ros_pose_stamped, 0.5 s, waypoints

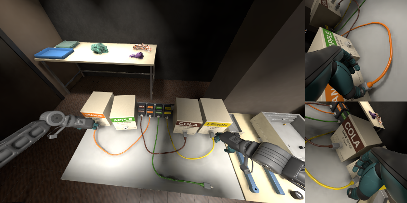R 436 -370 180, 8 -19 -98, 91 42 -1, 41, tips 16 19 124, 23 75 125, 6 75 125, -10 40 66. L 551 416 136, 32 22 -92, -11 97 19, 42, tips 16 -18 124, 24 -75 126, 7 -75 125, -10 -40 66. Base. Camera 238 1 762, 66 1 -75, 2 -100 0
right_pose: {position: {x: 0.4364, y: -0.3704, z: 0.1798}, orientation: {x: 0.534, y: 0.840, z: -0.059, w: 0.082}}
right_gripper: {position: 0.0408}
right_thumb: {thumb_x: 0.0156, thumb_y: 0.0191, thumb_z: 0.1240}
right_index: {index_x: 0.0235, index_y: 0.0752, index_z: 0.1254}
right_middle: {middle_x: 0.0062, middle_y: 0.0746, middle_z: 0.1250}
right_ring: {ring_x: -0.0101, ring_y: 0.0405, ring_z: 0.0658}
left_pose: {position: {x: 0.5510, y: 0.4160, z: 0.1360}, orientation: {x: -0.038, y: 0.979, z: 0.106, w: 0.168}}
left_gripper: {position: 0.0418}
left_thumb: {thumb_x: 0.0157, thumb_y: -0.0181, thumb_z: 0.1240}
left_index: {index_x: 0.0240, index_y: -0.0750, index_z: 0.1256}
left_middle: {middle_x: 0.0067, middle_y: -0.0749, middle_z: 0.1254}
left_ring: {ring_x: -0.0100, ring_y: -0.0401, ring_z: 0.0659}
base: {forward: 0.0000, left: 0.0000, turn_left: 0.000}

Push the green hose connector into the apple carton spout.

right_pose: {position: {x: 0.4334, y: -0.3680, z: 0.1763}, orientation: {x: 0.543, y: 0.833, z: -0.063, w: 0.084}}
right_gripper: {position: 0.0407}
right_thumb: {thumb_x: 0.0157, thumb_y: 0.0190, thumb_z: 0.1240}
right_index: {index_x: 0.0236, index_y: 0.0752, index_z: 0.1255}
right_middle: {middle_x: 0.0062, middle_y: 0.0745, middle_z: 0.1250}
right_ring: {ring_x: -0.0102, ring_y: 0.0411, ring_z: 0.0650}
left_pose: {position: {x: 0.5133, y: 0.4014, z: 0.1721}, orientation: {x: -0.218, y: 0.954, z: 0.164, w: 0.126}}
left_gripper: {position: 0.0420}
left_thumb: {thumb_x: 0.0156, thumb_y: -0.0182, thumb_z: 0.1240}
left_index: {index_x: 0.0240, index_y: -0.0756, index_z: 0.1256}
left_middle: {middle_x: 0.0071, middle_y: -0.0756, middle_z: 0.1254}
left_ring: {ring_x: -0.0100, ring_y: -0.0401, ring_z: 0.0660}
base: {forward: -0.0005, left: 0.0001, turn_left: 0.000}
